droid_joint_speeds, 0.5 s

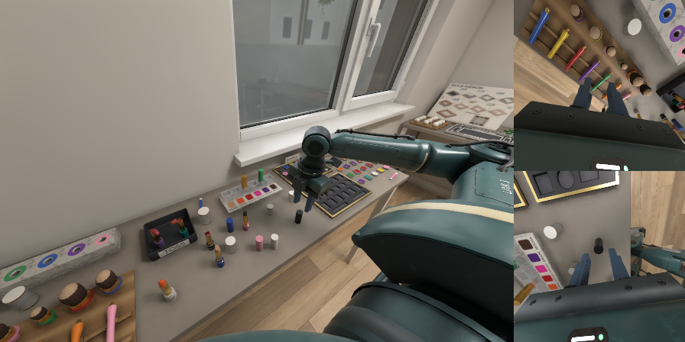R joints 71 86 -72 124 88 -90 126, 341 -369 89, 1 0 -100, -100 -4 -1, 34. L joints 110 70 -100 118 -80 94 -101, 385 302 162, 1 0 -100, 51 -86 1, 30. Torso joints 328. Base. Camera 103 -48 473, 69 -45 -57, -54 -84 0

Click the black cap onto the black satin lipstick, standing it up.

[-0.20, -0.06, -0.13, -0.06, -0.21, 0.26, 0.02, 0.69, 0.00, 0.00, 0.00, 0.00, 0.00, 0.00, 0.00, 0.73, 0.000, 0.000, 0.000, 0.000]
